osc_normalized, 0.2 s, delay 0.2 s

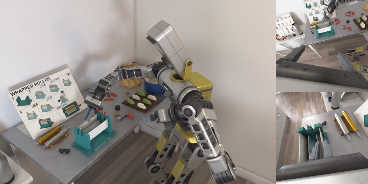R 543 -123 993, 59 39 -70, 55 -83 0, 14. L 309 240 1173, 49 -63 -60, -87 -30 -40, 110. Base. Camera 636 972 1794, -30 -81 -51, -94 35 -1

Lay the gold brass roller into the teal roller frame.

[-0.029, -0.197, 0.137, 0.000, 0.000, 0.000, 0.74, 0.000, 0.000, 0.000, 0.000, 0.000, 0.000, -1.00, 0.000, 0.000, 0.000]
